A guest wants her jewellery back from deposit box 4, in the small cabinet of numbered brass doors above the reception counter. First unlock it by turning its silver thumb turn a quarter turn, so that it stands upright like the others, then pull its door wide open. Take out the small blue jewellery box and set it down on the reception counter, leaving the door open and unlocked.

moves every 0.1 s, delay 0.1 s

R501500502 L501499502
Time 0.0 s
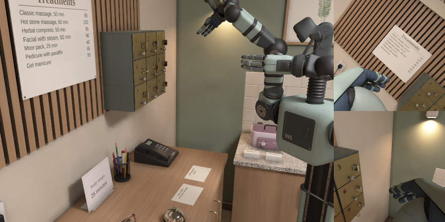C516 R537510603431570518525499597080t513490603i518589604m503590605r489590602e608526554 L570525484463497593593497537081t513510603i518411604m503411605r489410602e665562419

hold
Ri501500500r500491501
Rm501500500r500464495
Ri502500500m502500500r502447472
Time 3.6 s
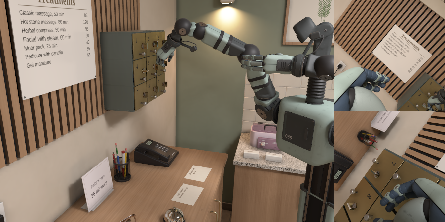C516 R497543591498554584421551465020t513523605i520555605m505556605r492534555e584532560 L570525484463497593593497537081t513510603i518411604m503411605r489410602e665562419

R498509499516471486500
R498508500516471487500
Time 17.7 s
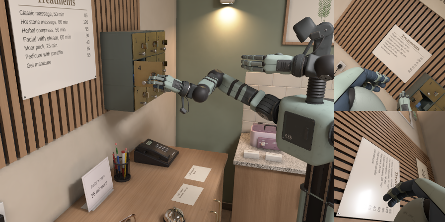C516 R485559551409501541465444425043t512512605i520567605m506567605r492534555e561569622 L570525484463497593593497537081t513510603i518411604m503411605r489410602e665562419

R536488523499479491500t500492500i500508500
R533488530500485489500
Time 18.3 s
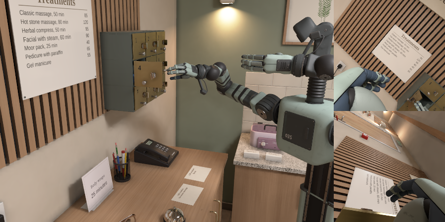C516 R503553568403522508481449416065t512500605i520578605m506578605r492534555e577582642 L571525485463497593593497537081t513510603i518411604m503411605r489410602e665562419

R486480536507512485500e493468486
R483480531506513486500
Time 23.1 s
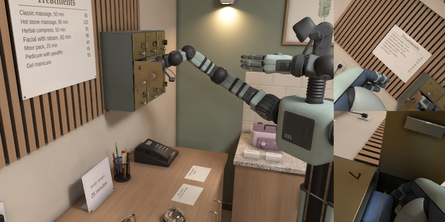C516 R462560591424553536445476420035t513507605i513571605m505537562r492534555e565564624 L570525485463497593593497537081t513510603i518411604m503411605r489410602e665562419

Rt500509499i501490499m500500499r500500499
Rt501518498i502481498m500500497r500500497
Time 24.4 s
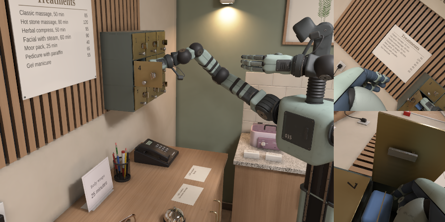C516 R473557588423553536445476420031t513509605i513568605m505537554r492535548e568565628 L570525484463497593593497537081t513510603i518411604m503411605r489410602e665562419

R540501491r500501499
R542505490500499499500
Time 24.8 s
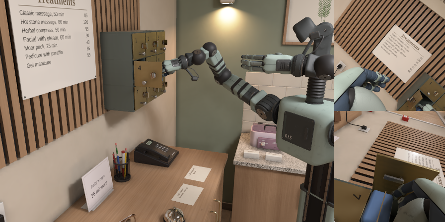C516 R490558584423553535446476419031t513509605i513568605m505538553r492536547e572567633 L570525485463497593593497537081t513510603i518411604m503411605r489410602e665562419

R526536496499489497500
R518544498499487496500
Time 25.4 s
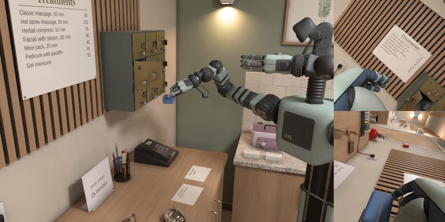C516 R502584581420559515466477409031t513509605i513568605m505538553r492536547e579588645 L570525485463497593593497537081t513510603i518411604m503411605r489410602e665562419

R501552495499490498500
R500551495499490498500
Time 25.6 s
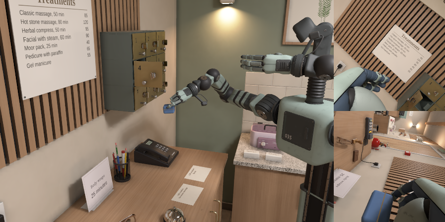C516 R502595579421561508473477406031t513509605i513568605m505538553r492536547e583595647 L570525485463497593593497537081t513510603i518411604m503411605r489410602e664562419

R498550495499491498500
R498552494499493498500
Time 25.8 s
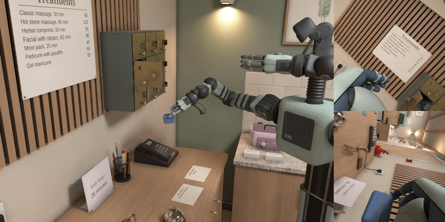C516 R502607578421562502479477405031t513509605i513568605m505538553r492536547e586601648 L570525485463497593593497537081t513510603i518411604m503411605r489410602e665562419

R498552493499494499500
R498551493499494499500
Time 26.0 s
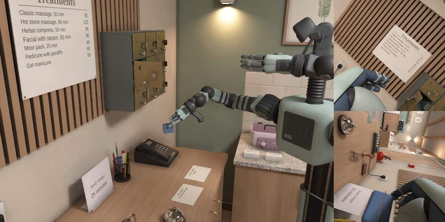C516 R501618577422563498484477404031t513509605i513568605m505538553r492536547e589604649 L570525485463497593593497537081t513510603i518411604m503411605r489410602e665562419

R498552494499495499500
R498551494499496500500
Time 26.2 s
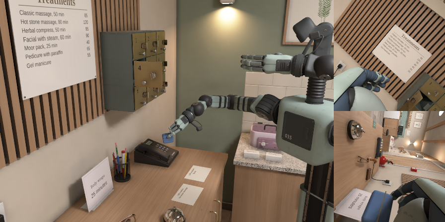C516 R500630575423564494488477404031t513509605i513568605m505538553r492536547e590605649 L570525485463497593593497537081t513510603i518411604m503411605r489410602e665562419

R498549494
R498548495500498500500
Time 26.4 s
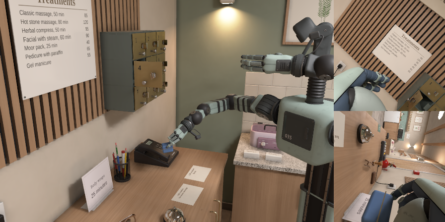C516 R500641574424564491491476403031t513509605i513568605m505538553r492536547e588605649 L570525485463497593593497537081t513510603i518411604m503411605r489410602e665562419

R499543496
R500537497
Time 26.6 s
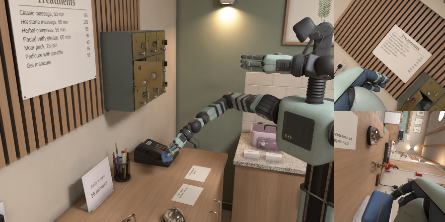C516 R499652573424564491492476403031t513509605i513568605m505538553r492536547e584602647 L570525485463497593593497537081t513510603i518411604m503411605r489410602e665562419

R500529498
R501524498
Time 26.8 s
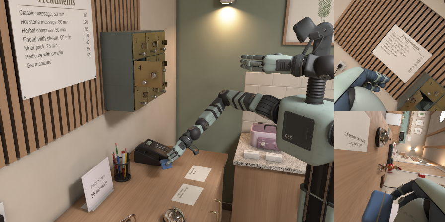C516 R498661572424564490492476403031t513509605i513568605m505538553r492536547e577597644 L570525485463497593593497537081t513510603i518411604m503411605r489410602e665562419

R501519498
R501516498
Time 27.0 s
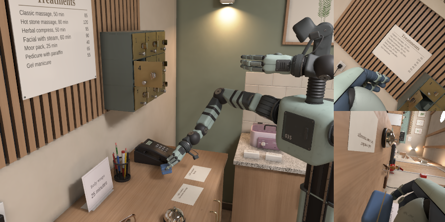C516 R498666572424564490492476403031t513509605i513568605m505538553r492536547e571594639 L570525484463497593593497537081t513510603i518411604m503411605r489410602e665562419

R501511499
R502507499
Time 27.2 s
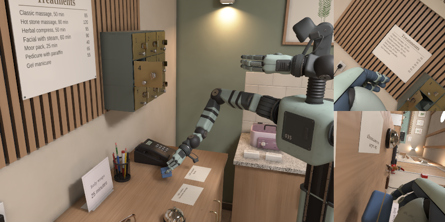C516 R498670572424564490492476403031t513509605i513568605m505538553r492536547e568594636 L570525485463497593593497537081t513510603i518411604m503411605r489410602e665562419

R502503499
hold
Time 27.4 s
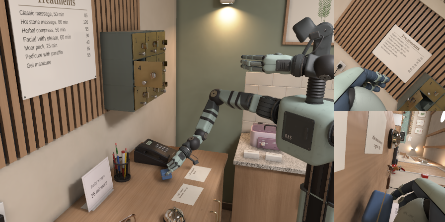C516 R498672572424564490492476403031t513509605i513568605m505538553r492536547e566595635 L570525485463497593593497537081t513510603i518411604m503411605r489410602e665562419

hold
hold
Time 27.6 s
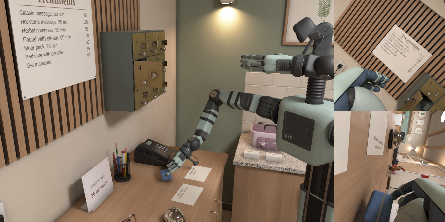C516 R498672571424564490492476403031t513509605i513568605m505538553r492536547e566595634 L570525485463497593593497537081t513510603i518411604m503411605r489410602e665562419

Rt503525495
hold
R501498500
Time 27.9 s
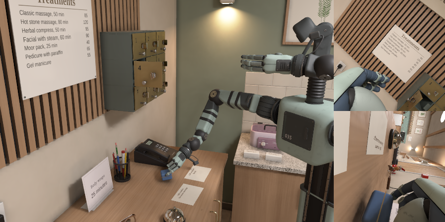C516 R498672571424564490492476403031t514509605i513568605m505538553r492536547e566595634 L570525485463497593593497537081t513510603i518411604m503411605r489410602e665562419

hold
hold
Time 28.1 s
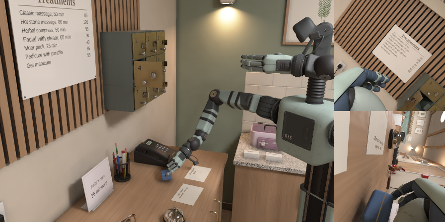C516 R498672571424564490492476403031t515510605i513568605m505538553r492536547e566595634 L570525484463497593593497537081t513510603i518411604m503411605r489410602e665562419

Rt500524495
hold
R501500499
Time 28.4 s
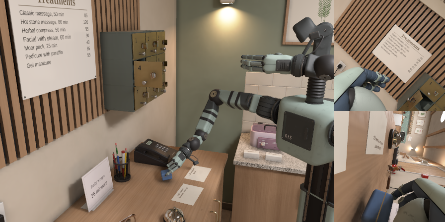C516 R498672571424564490492476403031t515510605i513568605m505538553r492536547e566595635 L570525485463497593593497537081t513510603i518411604m503411605r489410602e665562419

R501503499
R501504500
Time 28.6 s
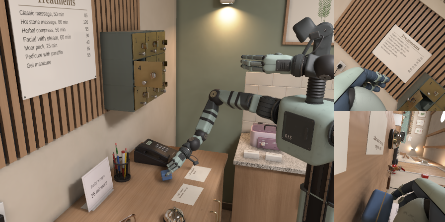C516 R498673571424564490492476403031t515509604i513568605m505538553r492536547e566595634 L570525485463497593593497537081t513510603i518411604m503411605r489410602e665562419

R501505500t499524496
R501505500
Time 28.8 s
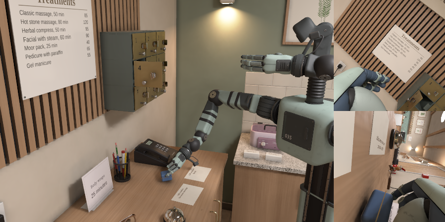C516 R498674571424564490492476403031t515509604i513568605m505538553r492536547e565595633 L570525484463497593593497537081t513510603i518411604m503411605r489410602e665562419

R501505500
R501505500
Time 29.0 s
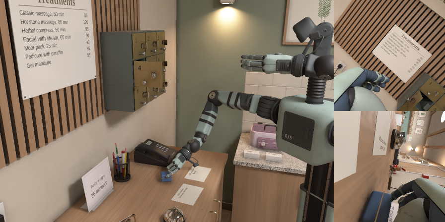C516 R498675571424564490492476403031t513509605i513568605m505538553r492536547e564596633 L570525484463497593593497537081t513510603i518411604m503411605r489410602e665562419

R501506500
R501498500
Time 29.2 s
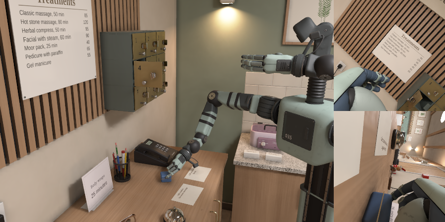C516 R498676571423564490492476403031t510509604i513568605m505538553r492536547e563596632 L570525484463497593593497537081t513510603i518411604m503411605r489410602e665562419

R501497501t506524496
hold
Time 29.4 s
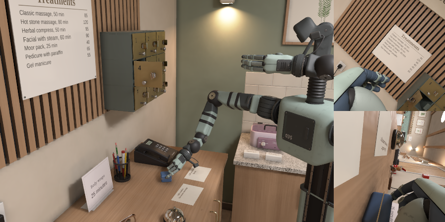C516 R498675571424564490492476403031t511509604i513568605m505538553r492536547e563596632 L570525484463497593593497537081t513510603i518411604m503411605r489410602e665562419

hold
hold
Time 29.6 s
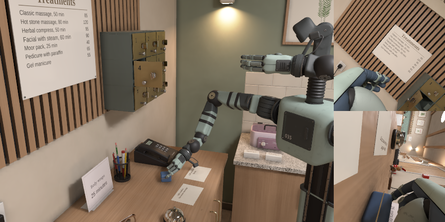C516 R498675571424564490492476403031t512509604i513568605m505538553r492536547e564596632 L570525484463497593593497537081t513510603i518411604m503411605r489410602e665562419

hold
Rt502516498i501484498
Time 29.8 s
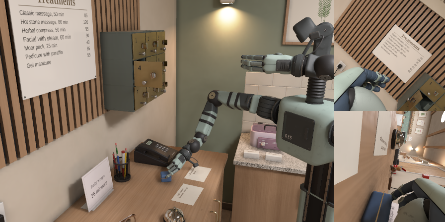C516 R498675571424564490492476403031t512509604i513568605m505538553r492536547e564596632 L570525484463497593593497537081t513510603i518411604m503411605r489410602e665562419

Rt500504500i500496500
Rt500499500i500501500
hold
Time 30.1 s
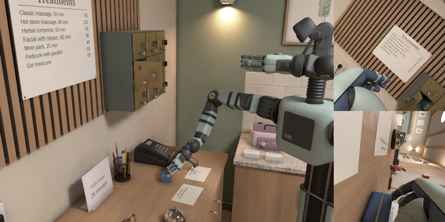C516 R498675571424564490492476403032t512509604i513569606m505538553r492536547e564596632 L570525484463497593593497537081t513510603i518411604m503411605r489410602e665562419

Rt500499500
Ri501500500
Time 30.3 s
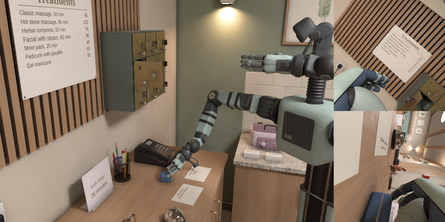C516 R498675571424564490492476403034t512508604i513570605m505538553r492536547e564596632 L570525484463497593593497537081t513510603i518411604m503411605r489410602e665562419

Rt500496500i500503500
Rt501493500i500507500m500499503r500499503
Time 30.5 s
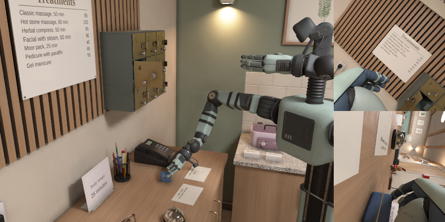C516 R498675571424564490492476403035t512507604i513570605m505538553r492536547e564596632 L570525484463497593593497537081t513510603i518411604m503411605r489410602e665562419

Rt501492500i499509500m500500505r500498505
Rt501496500i500505500m500500505r500498506
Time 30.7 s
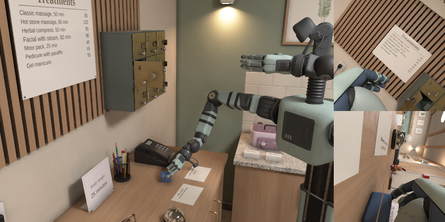C516 R498675571424564490492476403039t512504605i513574606m505537554r492536548e564596632 L570525485463497593593497537081t513510603i518411604m503411605r489410602e665562419

Rm500500505r500499505
Rm500499504
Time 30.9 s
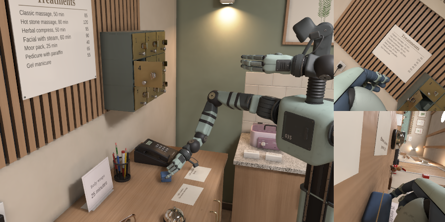C516 R498675571424564490492476403046t512499605i513579606m505537557r492534552e564596632 L570525485463497593593497537081t513510603i518411604m503411605r489410602e665562419

Rt500497500i500503500m500499503r500500502
R504496500t500493500i500507500m500500502
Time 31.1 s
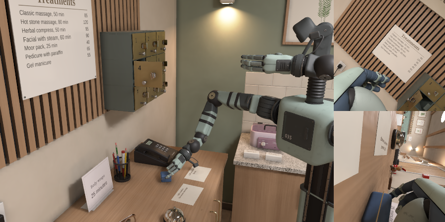C516 R498675571424564490492476403045t513500605i513579606m505537560r492534554e564596632 L570525485463497593593497537081t513510603i518411604m503411605r489410602e665562419

R507492501
R512486503i500503500
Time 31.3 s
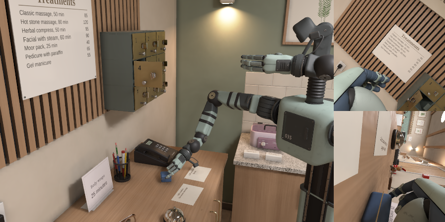C516 R499675571424564490492476403051t513496605i513583605m505536562r492534555e564596633 L570525484463497593593497537081t513510603i518411604m503411605r489410602e665562419

R516480504
R516470503500501500500
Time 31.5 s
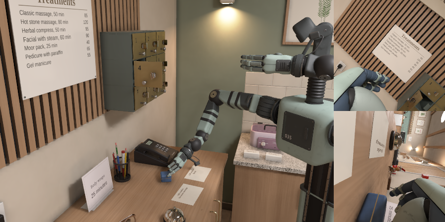C516 R501672572424564490492476403055t513493604i513586605m505537562r492534555e567595636 L570525484463497593593497537081t513510603i518411604m503411605r489410602e665562419

R517462501e560534535
R518457499499499499500
